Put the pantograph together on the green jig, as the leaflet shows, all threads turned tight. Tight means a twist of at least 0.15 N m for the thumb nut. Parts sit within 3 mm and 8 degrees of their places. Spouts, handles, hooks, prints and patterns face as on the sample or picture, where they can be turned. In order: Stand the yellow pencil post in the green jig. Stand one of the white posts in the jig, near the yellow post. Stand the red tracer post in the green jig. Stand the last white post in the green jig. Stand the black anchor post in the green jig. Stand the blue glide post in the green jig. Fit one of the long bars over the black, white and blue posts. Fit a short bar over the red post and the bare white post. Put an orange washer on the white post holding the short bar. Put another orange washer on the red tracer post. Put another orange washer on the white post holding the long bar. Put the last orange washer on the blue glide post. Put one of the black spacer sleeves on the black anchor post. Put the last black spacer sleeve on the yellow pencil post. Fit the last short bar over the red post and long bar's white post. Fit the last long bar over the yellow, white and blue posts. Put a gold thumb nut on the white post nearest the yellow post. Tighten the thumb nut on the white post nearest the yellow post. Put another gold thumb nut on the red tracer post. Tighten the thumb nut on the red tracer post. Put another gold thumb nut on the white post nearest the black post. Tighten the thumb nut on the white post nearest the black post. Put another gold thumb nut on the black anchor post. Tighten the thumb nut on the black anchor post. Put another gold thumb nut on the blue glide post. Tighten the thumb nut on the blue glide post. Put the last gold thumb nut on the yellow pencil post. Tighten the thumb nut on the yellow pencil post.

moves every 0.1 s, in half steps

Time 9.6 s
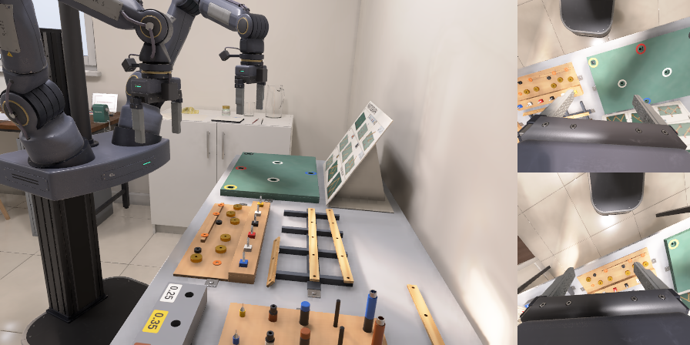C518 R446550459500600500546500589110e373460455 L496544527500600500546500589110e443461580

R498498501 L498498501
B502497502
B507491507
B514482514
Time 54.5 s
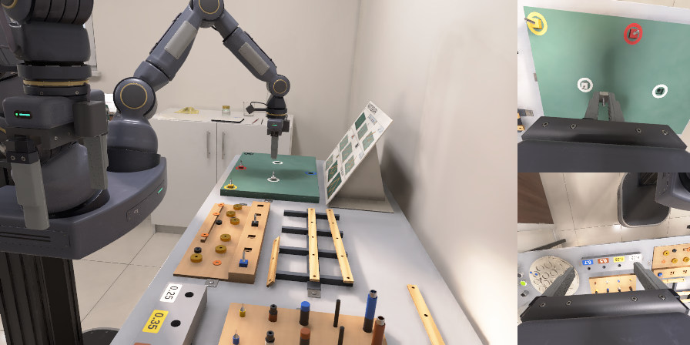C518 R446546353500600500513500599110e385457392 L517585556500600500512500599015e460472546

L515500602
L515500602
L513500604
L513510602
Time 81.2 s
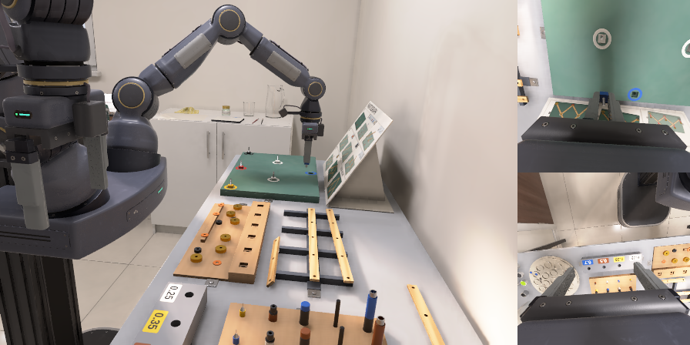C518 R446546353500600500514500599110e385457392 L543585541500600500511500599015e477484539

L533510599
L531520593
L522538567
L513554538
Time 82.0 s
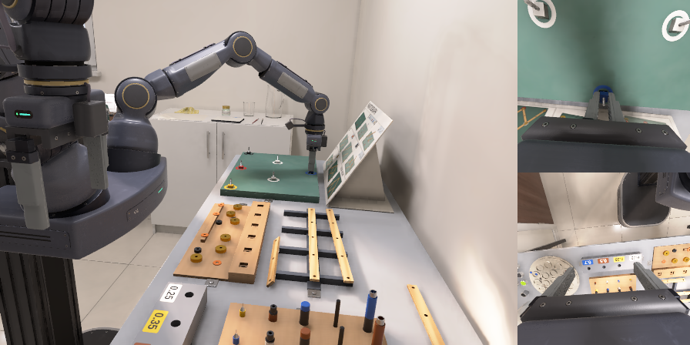C518 R446546353500600500513500599110e385457392 L550599563500600500512500599015e485500547

hold
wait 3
L498498498
L498498496
L498498498
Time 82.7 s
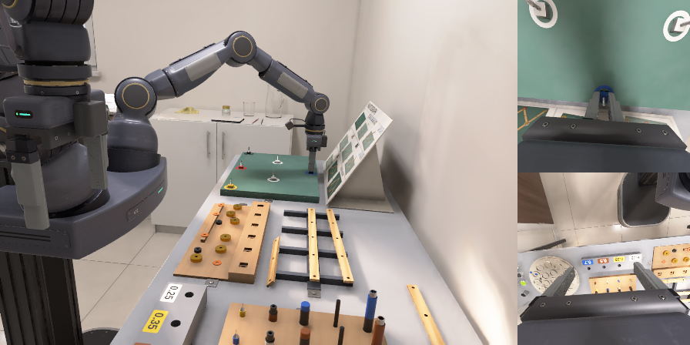C518 R446546353500600500513500599110e385457392 L550599562500600500511500599015e485500547

hold
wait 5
L498500500
L498502500
L498506500
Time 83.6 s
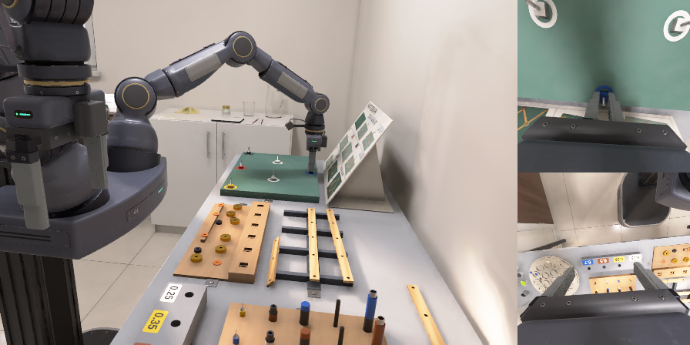C518 R446546353500600500513500599110e385457392 L550599562500600500511500599015e485500547

L498508500
L500508500
L498506500
L498502500
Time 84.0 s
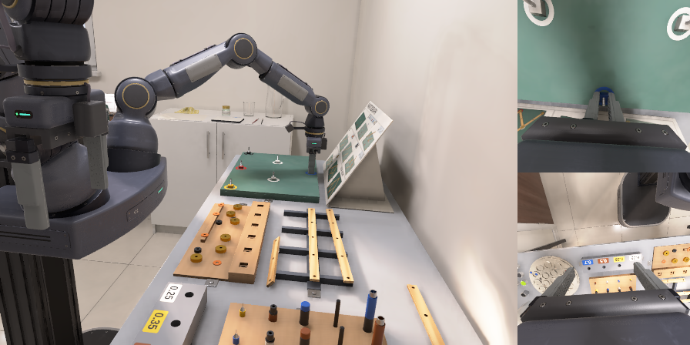C518 R446546353500600500514500599110e385457392 L550601562500600500511500599015e485501547

hold
hold
L498500500500500500510
hold
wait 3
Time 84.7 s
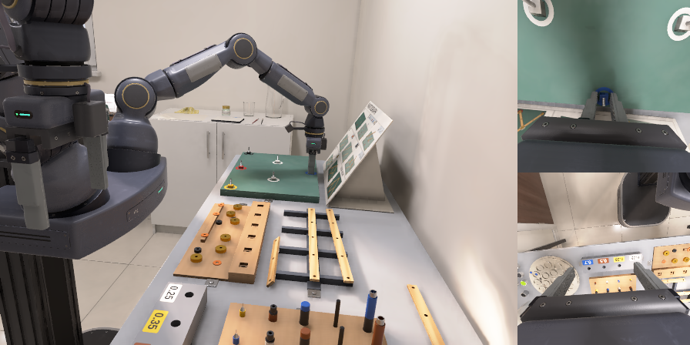C518 R446546353500600500514500599110e385457392 L550601562500600500511500599023e485501547

hold
hold
hold
L500480500
L498462498500502500507
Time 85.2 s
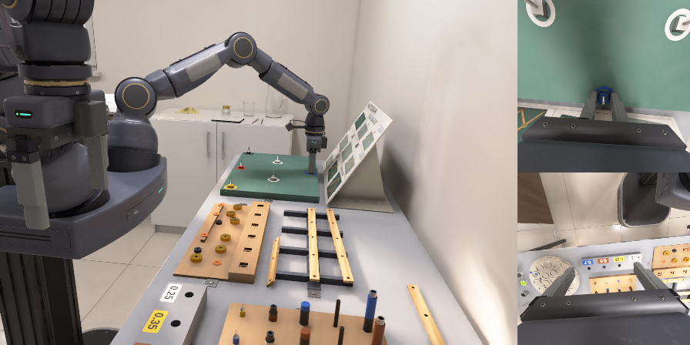C518 R446546353500600500514500599110e385457392 L550600562500600500511500599025e485501547

L498446490500508500500
L497442474500514500500
L498454444500520500500
L498472416500526500500
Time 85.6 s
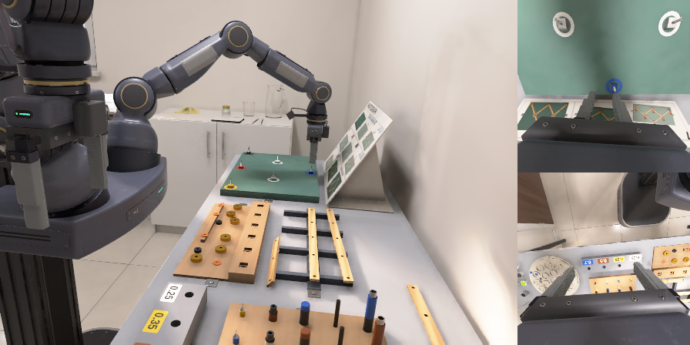C518 R446546353500600500514500599110e385457392 L550589553500600500524500597032e482494544

L499488404500530500500
L497496402500532500500
L497498402500532500500e505492472
L499498402500534500500
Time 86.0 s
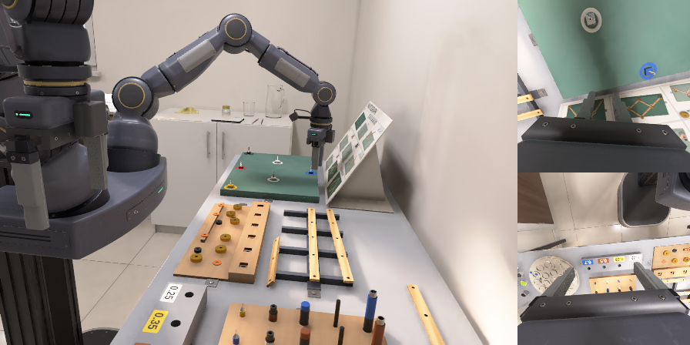C518 R446546353500600500513500599110e385457392 L550588532500600500547500589032e482490537

L499500402500534500500
L497500402500534500500
L497498402498536500500
L497498402498536500500
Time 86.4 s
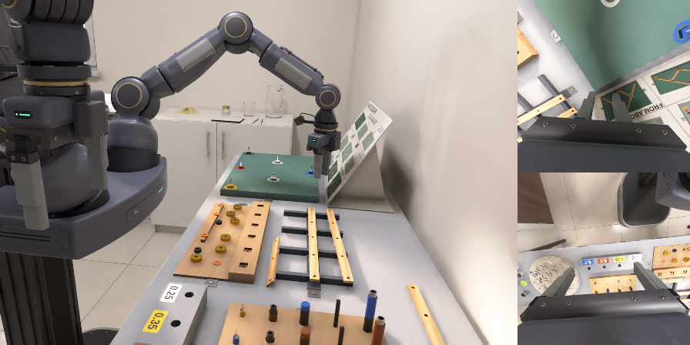C518 R446546353500600500513500599110e385457392 L550588510500600500568500573032e484489529

L497498402500536500500
L499498402500536500500
L499498404500534500500
L497498402500536500500
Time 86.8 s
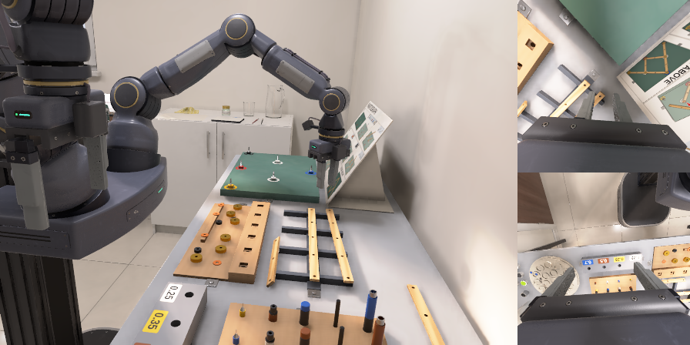C518 R446546353500600500514500599110e385457392 L550588489500600500586500552032e487492519

L497498404500536498500
L497500406500534500500
L499498404498534500500
L499500402498534500500
